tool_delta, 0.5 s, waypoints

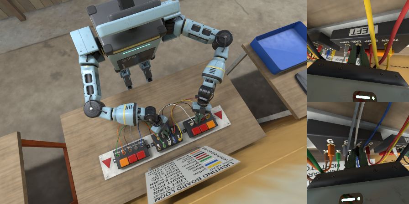R 90 950 115, 53 75 -41, 60 1 80, 11. L 294 951 200, -8 74 -66, 99 -1 -13, 11. Base. Camera 1885, 0 95 32, 100 0 0

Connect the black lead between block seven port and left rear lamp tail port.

R509501509500502500489 L508501509500502500489 B500500500
